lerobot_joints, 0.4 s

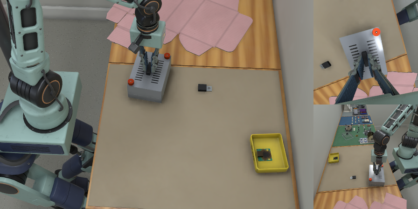R joints -61 5 -31 126 4 50 127, 331 182 90, 0 1 -100, -99 16 0, 14. Torso joints 238. Base. Camera 417 -712 1176, -4 56 -82, 100 6 -1
{"j1.pos": -61.1, "j2.pos": 4.6, "j3.pos": -31.5, "j4.pos": 125.8, "j5.pos": 3.5, "j6.pos": 49.9, "j7.pos": 126.9, "grip.pos": 10, "t1.pos": 238.3, "forward.pos": 0.0, "left.pos": 0.0, "turn_left.pos": 0.0}

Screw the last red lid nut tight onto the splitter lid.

{"j1.pos": -60.3, "j2.pos": 4.4, "j3.pos": -30.8, "j4.pos": 126.0, "j5.pos": 3.2, "j6.pos": 50.1, "j7.pos": 118.7, "grip.pos": 0, "t1.pos": 238.3, "forward.pos": -0.2, "left.pos": 0.0, "turn_left.pos": 0.0}
